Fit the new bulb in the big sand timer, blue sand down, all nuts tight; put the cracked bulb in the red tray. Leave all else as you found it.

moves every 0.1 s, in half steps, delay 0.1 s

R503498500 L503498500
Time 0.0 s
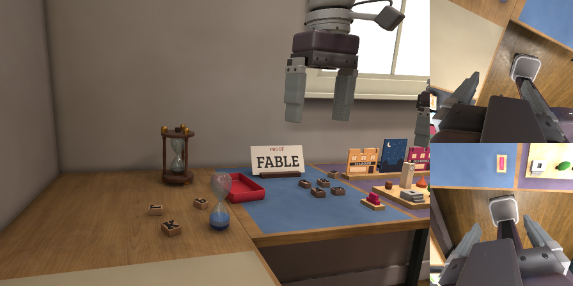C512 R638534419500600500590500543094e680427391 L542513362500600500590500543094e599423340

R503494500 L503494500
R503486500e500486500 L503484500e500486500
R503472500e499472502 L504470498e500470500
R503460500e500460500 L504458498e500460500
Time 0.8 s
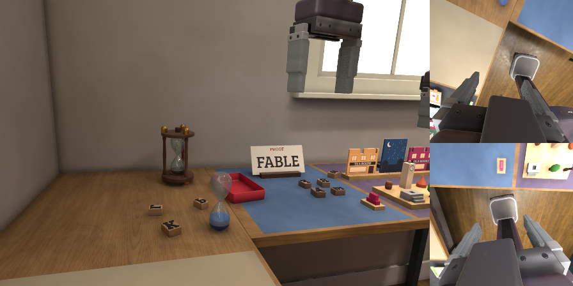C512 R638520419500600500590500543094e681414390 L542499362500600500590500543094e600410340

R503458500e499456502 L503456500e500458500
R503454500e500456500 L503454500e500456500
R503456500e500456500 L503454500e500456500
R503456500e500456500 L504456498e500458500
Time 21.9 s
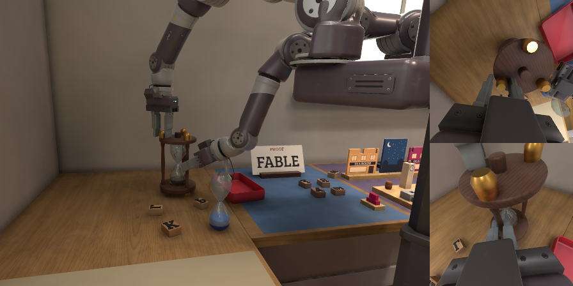C512 R478568467424550541548500588012e554476444 L459543473500600500579501438035e497437439

L503498500499620502500
L503498500499618502500
L503496500499620502500
L503496500500616500500
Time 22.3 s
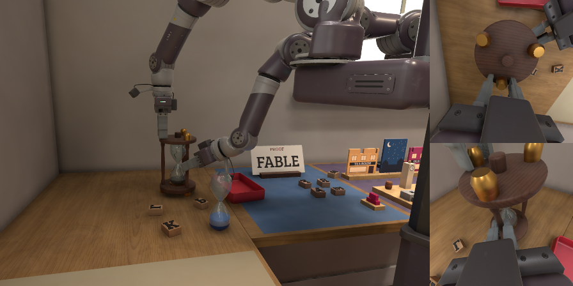C512 R478568467424550541548500588012e554476444 L459543473500600500502500400035e497438439

L503498500502586501500
L503498500502550501465
L503498500500524500500
hold
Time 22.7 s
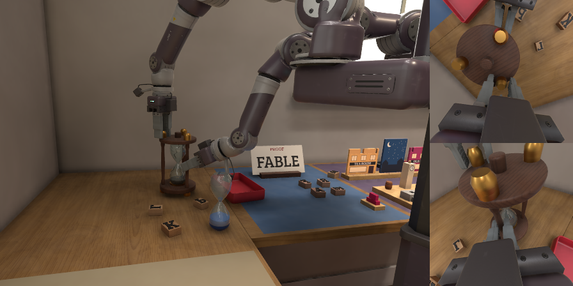C512 R478568467424550541548500588012e554476444 L459543473500600500449500414023e497438439

hold
hold
hold
L503496500500450500500
L502496501500400500500
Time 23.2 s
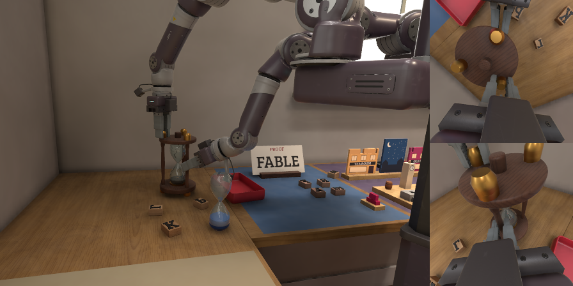C512 R478568467424550541548500588012e554476444 L459543473500600500451500413023e497438439

L502496501500380500500
L502496501500382500500
L502496501500382500500
L502496501501378498500
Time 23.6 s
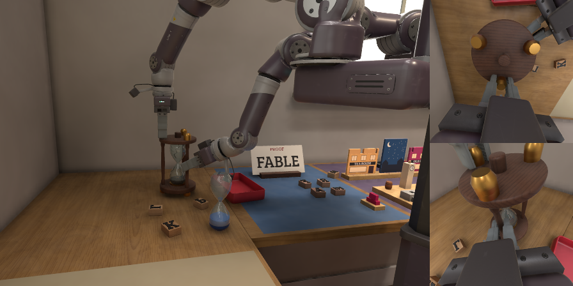C512 R478568467424550541548500588012e554476444 L459543473499600500536500407023e497438439

L503496502501380498500
L503496502501380498500
L502496501501382498500
L502496501501378498500
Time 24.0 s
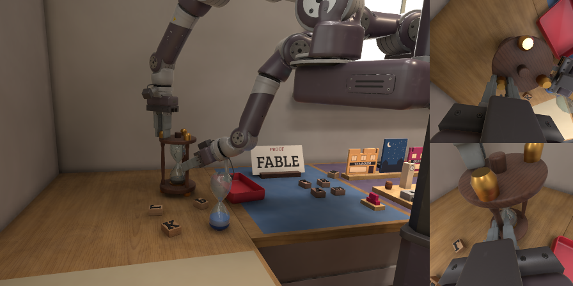C512 R478568467424550542548500588012e554476444 L459543473500600500595500470023e498438439

L502496501503380500500
L502496501503382500500
L502496501503380500500
L502496501503380500500
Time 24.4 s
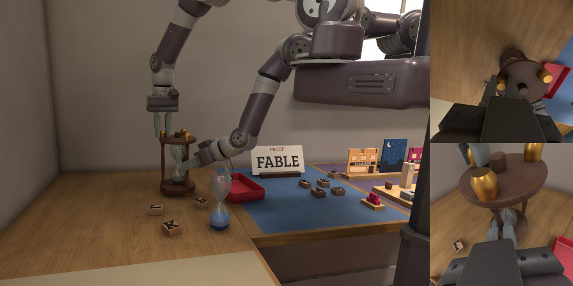C512 R478568467424550542548500588012e554476444 L459543473499600500583501556023e498438439

L502496501503380500500
L502496501503382500500
L502496501503380500500
L502496501503380500500
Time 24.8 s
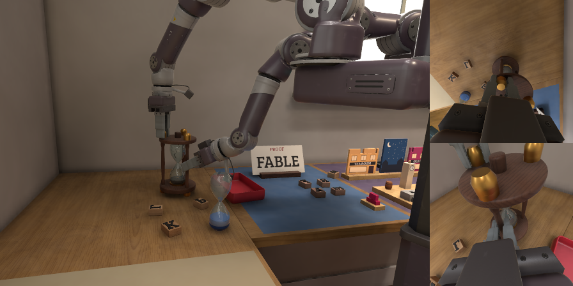C512 R478568467424550542548500588012e554476444 L459543473500600499508501600023e498438439

L502496501503380500500
L502496501503380500500
L502496501502380501500
L502496501502380501500
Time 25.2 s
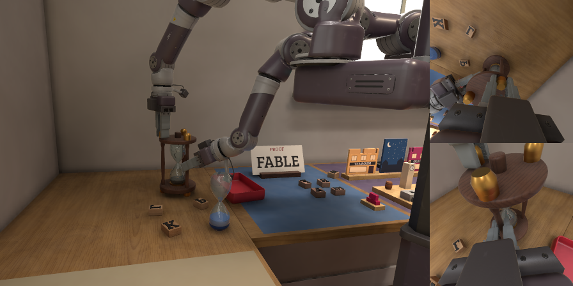C512 R478568467424550542548500588012e554476444 L459543473500600499427501568023e497438439

L502496501502382501500
L502496501502380501500
L502496501502378501500
L502496501502386501500
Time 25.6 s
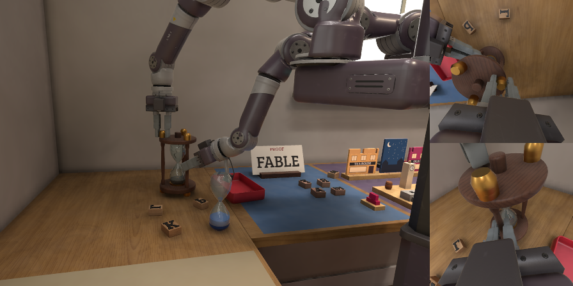C512 R478568467424550542548500588012e554476444 L459543473501600500401500487023e497438439

L502496501502414501500
L502496501502448501512
L503496500500478503500
L503496500
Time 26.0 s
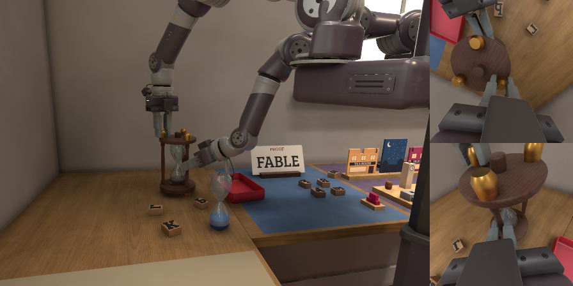C512 R478568467424550542548500588012e554476444 L459542473500600500422500437035e498438439

L506498499500500500500
L503498500500508500500
L503498500500550500500
L503498500500594500500
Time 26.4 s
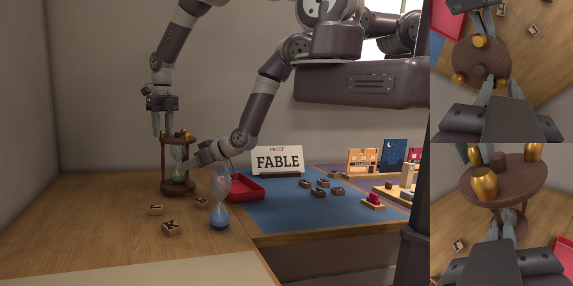C512 R478568467424550542548500588012e554476444 L459542473500600500419500441035e498437439

L504498498500616500500
L504498498500618500500
L503498500499620502500
L503498500499622502500
